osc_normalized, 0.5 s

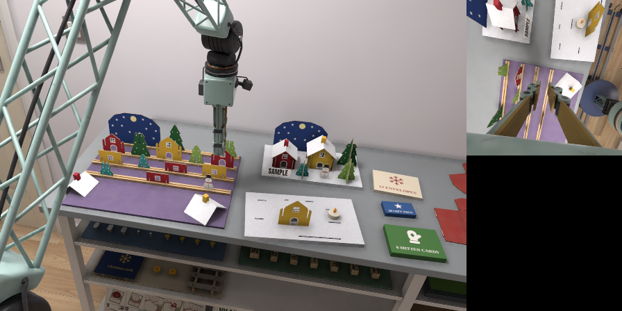R 763 -208 172, -1 -2 -100, -100 -8 1, 22. Camera -255 -398 857, 81 12 -57, 18 -98 5

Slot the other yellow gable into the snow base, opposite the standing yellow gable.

[0.322, 0.657, -0.015, -0.002, -0.011, -0.044, 0.74]
